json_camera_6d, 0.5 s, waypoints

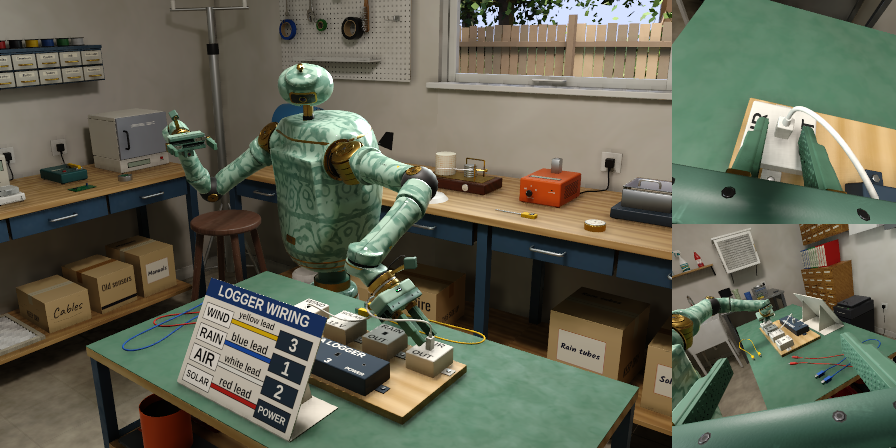R -429 -227 1960, 47 34 -81, -88 22 -42, 110. L 186 235 1355, 60 75 -28, -64 25 -72, 32. Base. Camera 1603, -3 -95 -30
{"right": {"position": [-0.429, -0.227, 1.960], "rotation": [-0.033, -0.915, -0.402, -0.880, 0.217, -0.422], "gripper": 0.110}, "left": {"position": [0.186, 0.235, 1.355], "rotation": [0.469, -0.618, -0.631, -0.643, 0.251, -0.723], "gripper": 0.032}, "base": [0.000, 0.000, 0.000]}

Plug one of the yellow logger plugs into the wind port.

{"right": {"position": [-0.429, -0.227, 1.960], "rotation": [-0.033, -0.915, -0.402, -0.880, 0.217, -0.422], "gripper": 0.110}, "left": {"position": [0.157, 0.162, 1.374], "rotation": [0.590, -0.460, -0.664, -0.637, 0.240, -0.732], "gripper": 0.032}, "base": [0.000, 0.000, 0.000]}
